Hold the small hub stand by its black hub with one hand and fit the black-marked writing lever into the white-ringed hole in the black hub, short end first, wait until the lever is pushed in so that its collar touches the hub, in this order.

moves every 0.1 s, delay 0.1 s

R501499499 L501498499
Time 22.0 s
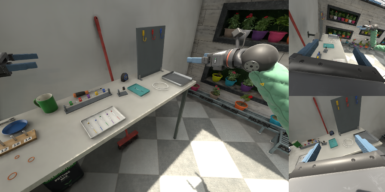C535 R563543388447523581584501555110e667617291 L398539364582507557557502418110e326623248

R501497499 L501497499
R501494499e498497501 L501493499e499494502
R501489499e498492501 L501488498e500489501
R501484498e498486500 L501483498e500483501
R501480498e499482501 L501480498e500479501
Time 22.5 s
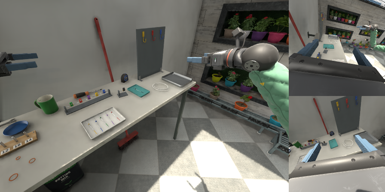C535 R563543388447523581584501555110e667618291 L398538364582507557557502418110e326623248

R501475499e498479503 L501475499e498475502
R501472499e498477505 L501472499e497472504
R501473499e498478504 L501473499e497473504
R501475499e498479502 L501475498e499475503
R501479498e498481500 L501478498e500478502
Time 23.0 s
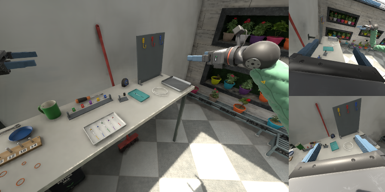C535 R563541388447523581584501555110e667617292 L398537364582507557557502418110e325622248

R502478498e498480501 L502477498e500477502
R502476499e498480502 L502476499e499476502
R501478499e498480501 L501477499e500477502
R501478499e498480501 L501477499e500477502
R501477499e498480501 L501477498e499477502
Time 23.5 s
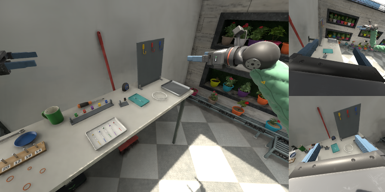C535 R563542387447524581584501555110e667617292 L398537364582507557557502418110e325623248

R501476498e498479502 L501476498e499476502
R501476498e498479502 L501475498e499475502
R501476499e498479502 L501475499e499475502
R501476499e498479502 L501476499e499476502
R502478499e498480501 L501477499e499477502
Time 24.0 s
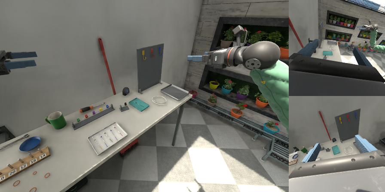C535 R563542387447523581584501555110e667617292 L398537364582507557557502418110e325622248

R502479498e498481501 L501478498e499478502
R501479498e498481501 L502478498e499478502
R501478498e498481502 L502479498e499478502
R501478499e498481502 L501478498e499478502
R501480499e498482501 L501479498e499478502
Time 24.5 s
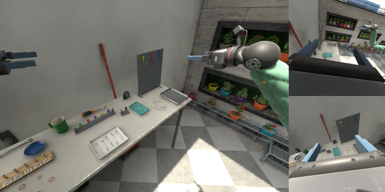C535 R563541387447523581584501555110e667617292 L398537364582507557557502418110e325622248

R501479499e498481501 L501478499e499477502
R502480498e498483500 L501480499e500479501
R502483498e498484498 L501483498e502481500
R501489498e498490499 L502488498e501487501
R501494499e498496501 Le500493502
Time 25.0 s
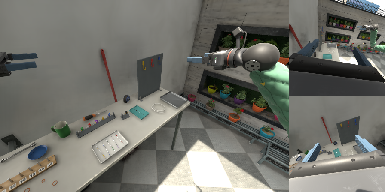C535 R563543387447524581584501555110e668618291 L398539364582507557557502418110e326623247

R501498499
hold
hold
hold
R497507502497499498460 L505503501499498501460
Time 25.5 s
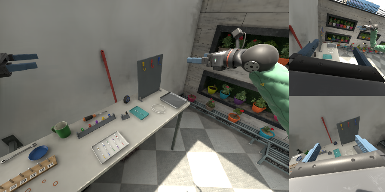C535 R563544387447524581584501555110e668617291 L398539364582507557557502418110e326623247

R492517507494499495460 L509511506497496502460
R485529512490498493460 L513520512496494502460
R481537516486498491460 L516525515495492503460
R478542518485497489460 L518528516494491504464
R478542517486497489475 L518528515493491504500
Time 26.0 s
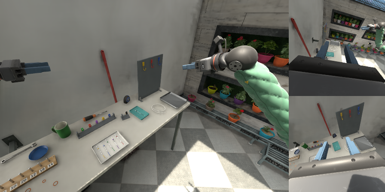C535 R556558394448543574582501557046e664615297 L404548370576514564565499424039e324619244

R478543517487497490500 L519528514493491503500
R477544518488496491500 L519528515494491503500
R477543518491496493500 L518527515494491504500
R477543519492496494500 L518528515493490504500
R477543520494496495500 L518528515493490504500
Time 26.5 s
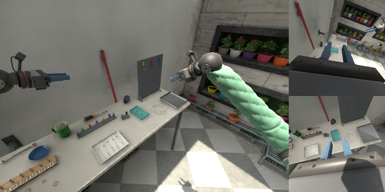C535 R543581404452565560578500562030e655616309 L413564379563526573576494435034e318605243

R476542520495496496500 L518528515494491504500
R478539517496496497500 L516526513494492504500e496475524
R480535516497497497500 L514524511494492503500e505503528
R480535517498497497500 L515524511495492503500
R477538519498496498500 L517526513494491503500
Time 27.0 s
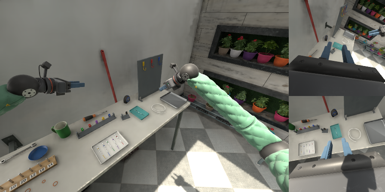C535 R531603414454573550574500568030e643621315 L422579387550538578586493449034e314592251

R476540520498496499500 L517527515494491504500
R476542520499496499500 L518527516494491504500
R476541520500496499500 L519528515494491504500
R475541520500496499500 L519528514493491503500
R475540520500496500500 L518527513493491503500
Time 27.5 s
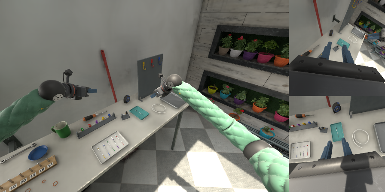C535 R518625425452575545568500573030e632628319 L431594395534550580593494464034e327613269

R475541520500496500500 L518527513494491504500
R476541520501496500500 L518528514494491504500
R476542520501496501500 L518528514493491504500
R477543519501497501500 L518528514493491504500
R478544517500498500500 L518528514494490504500
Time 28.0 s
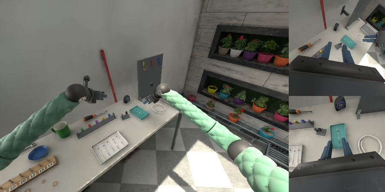C535 R504648436448575541562500578030e618634323 L440610403518561577598496481034e342628285

R481539514e468512505 L516524512495491503500
R484534511501499500500e471511503 L514520510495493503500
R488526508 L511515507496495502500
R491520506 L509512505497496502500
R496511503 L505506503498497501500
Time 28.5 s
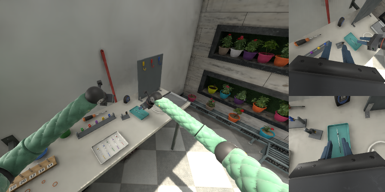C535 R495668443448575540560500580030e605640324 L446622409505568573600499494034e355636295

R498503500 L503501501
R500499499500500500500
R501498499 L501498498
hold
hold
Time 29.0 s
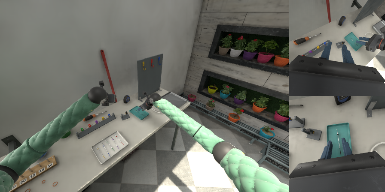C535 R494670443448575540560500580030e603641324 L447624410503570572600500496034e357637297

hold
R502497499 L502497498
R502496498
hold
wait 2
R498503501500500500484
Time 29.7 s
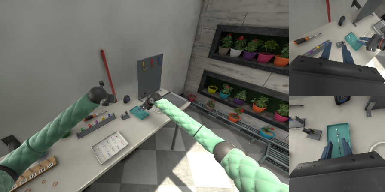C535 R494670443448575540560500580030e603641324 L447623410503569572600500496034e357637297

R495507503
R492513506500502500500
R492516507
R493518506500502500500 L501498499
R496515503
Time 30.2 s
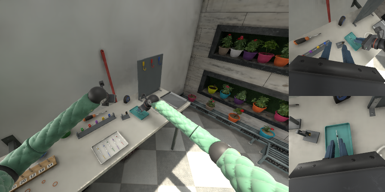C535 R491676446449576540562500579014e599642325 L447623410503570572600500496034e358637297

R499512501
R500510499
R501507499
R500505499
R500502499
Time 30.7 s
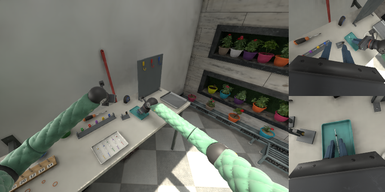C535 R490683447449576541563500578014e596643324 L447623410503569572600500496034e358637297

hold
hold
R501500498500500500486
hold
hold
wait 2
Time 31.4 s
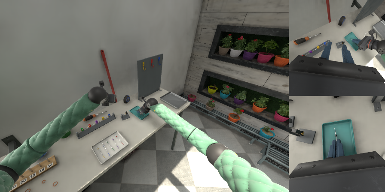C535 R490683447449575541563500578001e596644324 L447623410503570572600500496034e358637298

hold
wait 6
R501495499500499500500 L503500500500499500500
R501488499500497500500 L506503501500497500500
R501472499500494500500 L510508504500494500500
R501456498500489500500 L514512506499492500500
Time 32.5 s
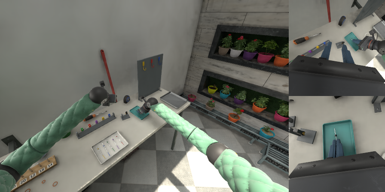C535 R490681447448575540561500579001e596643325 L448624411502570572600500497034e359638298

R501449498500485500500 L517515507499491500500
R501455498500482500500e496478518 L517516507499490500500e524507517
R500468498500480500500 L517516507499489500500e519500519
R500485498500481500500 L515514508499490500500e512490523
R501494499500481500500 L516515507499490500500e508482526
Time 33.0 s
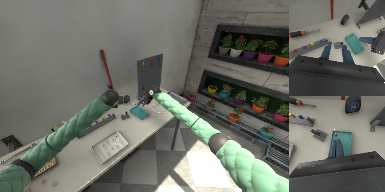C535 R489661446439576525537500593001e598633332 L456633415490571570599499514034e369642305

R502497499500481500500 L516515507499490500500e507478528
R502497499500480499500 L516515507499490500500e510479527
R502498498500480499500 L516515507499490500500e514484526
R502497499500481499500 L516515507498490500500e518488524
R504499498500481500500 L517516507498490499500e521491523
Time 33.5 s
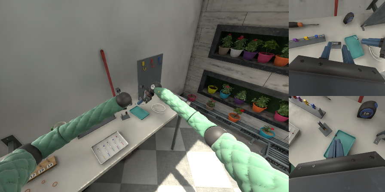C535 R489660446435576502503499600001e593626337 L464642419478572566595500532034e373632317

R503497499500481500500 L515518508499491499500e519492520
R504499498500481499500 L510521510499493500500e515491517
R502497499500481499500 L505523511499495500500e510489515
R503498498500481499500 L500523512e505487512
R503498498500482499500 L496522510500499500500e500486510
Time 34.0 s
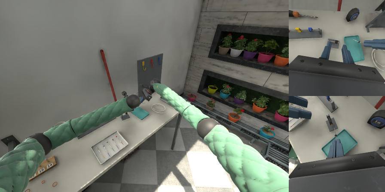C535 R491660446439576480469500595001e583618344 L469653424469574560589500546034e379626326

R504498498500485499500 L495518509e499484510
R503497499501488500500 L497514507e500486509
R504498499501491500500 L498510505e502489508
R502498498500494500500 L499505502e503494506
L500502500e504499503
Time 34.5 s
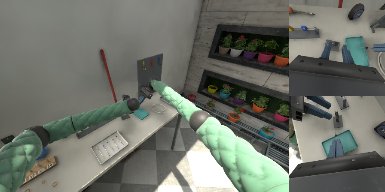C535 R492660446446577466446499584001e574610348 L468663429468574560588500547034e378619330

Le505501502
L501498499
hold
L500500500500500500494
L500504502e504497505
